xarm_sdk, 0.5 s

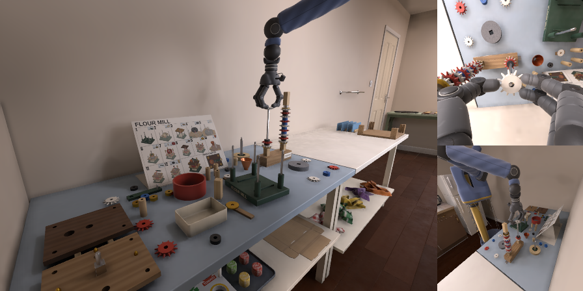R 151 -942 302, 0 -1 -100, 96 30 0, 36, tips 0 -30 159, 15 28 160, -15 29 160. Base. Camera 608 9 376, -19 -95 -25, -98 20 -1
arm.set_servo_cartesian([150.6, -942.0, 302.4, -180.0, 0.6, 107.2])
arm.set_gripper_position(201)
arm.move_thumb(0.0, -30.0, 158.5)
arm.move_index(15.2, 28.4, 159.8)
arm.move_middle(-15.2, 28.5, 159.6)
base.move(0.0, 0.0, 0.0)

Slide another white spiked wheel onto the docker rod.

arm.set_servo_cartesian([150.9, -943.7, 286.7, -181.8, 5.8, 107.1])
arm.set_gripper_position(119)
arm.move_thumb(0.0, -26.5, 157.4)
arm.move_index(15.2, 26.3, 159.4)
arm.move_middle(-15.2, 26.9, 159.0)
base.move(-0.1, 0.1, 0.0)
